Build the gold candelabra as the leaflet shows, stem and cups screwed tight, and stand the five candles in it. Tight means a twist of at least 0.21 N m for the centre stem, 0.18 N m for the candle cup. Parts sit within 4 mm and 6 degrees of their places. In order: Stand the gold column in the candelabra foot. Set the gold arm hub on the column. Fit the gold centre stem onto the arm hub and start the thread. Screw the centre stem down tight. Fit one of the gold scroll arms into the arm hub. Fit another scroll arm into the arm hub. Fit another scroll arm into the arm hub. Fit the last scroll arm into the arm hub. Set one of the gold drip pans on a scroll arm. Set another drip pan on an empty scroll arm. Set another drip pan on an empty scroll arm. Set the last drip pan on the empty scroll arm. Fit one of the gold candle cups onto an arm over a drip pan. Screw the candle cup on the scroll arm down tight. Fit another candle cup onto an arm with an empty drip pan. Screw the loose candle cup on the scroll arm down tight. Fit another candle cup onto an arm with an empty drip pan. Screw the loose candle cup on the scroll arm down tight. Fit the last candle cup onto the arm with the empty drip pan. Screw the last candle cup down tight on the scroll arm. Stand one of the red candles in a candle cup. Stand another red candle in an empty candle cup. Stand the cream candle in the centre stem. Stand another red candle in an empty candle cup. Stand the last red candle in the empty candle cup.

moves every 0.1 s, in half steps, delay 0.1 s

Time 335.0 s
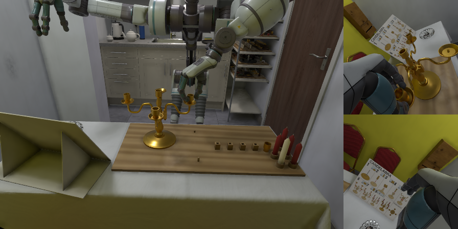C527 R379520475499600500485500401119t521486652i530630654m506630655e354497607 L517582454497600500587502550030t521467653i534417654m509416654e635465487

L500500498500472500500
L498500500502452500500
L498502502502430500500e509560479
L498500500502414502500e480542471
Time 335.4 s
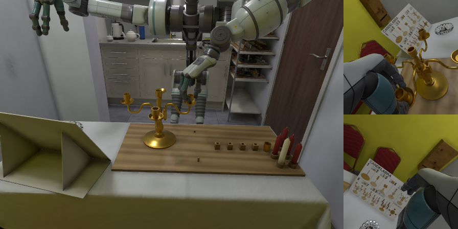C527 R379520475499600500485500401119t521486652i530630654m506630655e354498607 L517582454497600501568501573030t521467653i533417654m509416654e640477485

L496498499500402500500
L496502501502392498500e409512444
L494500501502386498500e383498441
L494502499502386498500e369496445
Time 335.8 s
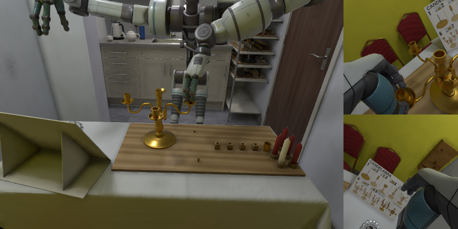C527 R379520475499600500485500401119t521486652i530630654m506630655e354497607 L517582454495600500493499600030t521467653i533417654m509416654e626480476

L496504499503386496500
L498504500505386495500e377504458
L500498500505386497500e387498469
L498498500505402497500e410500479
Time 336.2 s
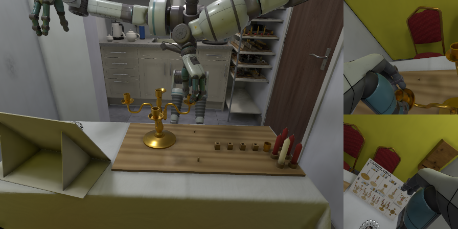C527 R379519474499600500485500401119t521486652i530630654m506630655e354497607 L517581453495600499431497572030t521467653i533417654m509416654e604481468

L500504502503442494500
hold
hold
hold
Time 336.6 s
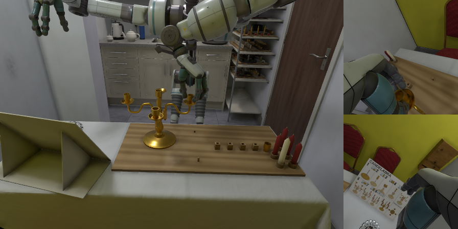C527 R379520475499600500485500401119t521486652i530630654m506630655e354497607 L517582454497600499415498552030t521467653i533417654m509416654e598482466

L500500502502502500500m500501500
L498500500502504500500t500497500i500504500m500504500
L500500500500510500500t500496500m500505500
L500500500498520500500i500504500m500505500
